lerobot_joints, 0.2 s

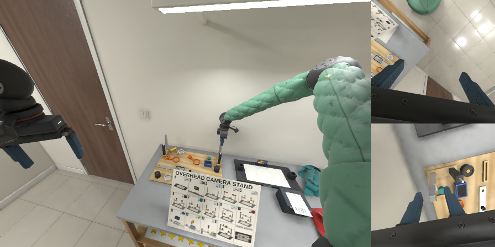R joints -59 134 22 92 116 -47 -38, 791 -514 193, 0 -1 -100, -87 49 0, 42. L joints 107 64 -82 136 -68 100 -106, 499 253 538, 0 0 -100, 0 100 0, 110. Torso joints 864. Base. Camera 151 -27 798, 83 -25 -50, -29 -96 0
{"right_j1.pos": -59.0, "right_j2.pos": 133.6, "right_j3.pos": 21.5, "right_j4.pos": 92.1, "right_j5.pos": 115.9, "right_j6.pos": -47.5, "right_j7.pos": -37.8, "right_grip.pos": 38, "left_j1.pos": 107.1, "left_j2.pos": 64.5, "left_j3.pos": -82.1, "left_j4.pos": 136.5, "left_j5.pos": -68.1, "left_j6.pos": 100.3, "left_j7.pos": -105.5, "left_grip.pos": 100, "t1.pos": 864.1, "forward.pos": 0.0, "left.pos": 0.0, "turn_left.pos": 0.0}

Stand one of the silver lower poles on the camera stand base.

{"right_j1.pos": -60.3, "right_j2.pos": 133.8, "right_j3.pos": 21.8, "right_j4.pos": 91.5, "right_j5.pos": 115.7, "right_j6.pos": -46.7, "right_j7.pos": -37.8, "right_grip.pos": 38, "left_j1.pos": 107.1, "left_j2.pos": 64.5, "left_j3.pos": -82.1, "left_j4.pos": 136.4, "left_j5.pos": -68.1, "left_j6.pos": 100.3, "left_j7.pos": -105.5, "left_grip.pos": 100, "t1.pos": 864.0, "forward.pos": 0.0, "left.pos": 0.0, "turn_left.pos": 0.0}
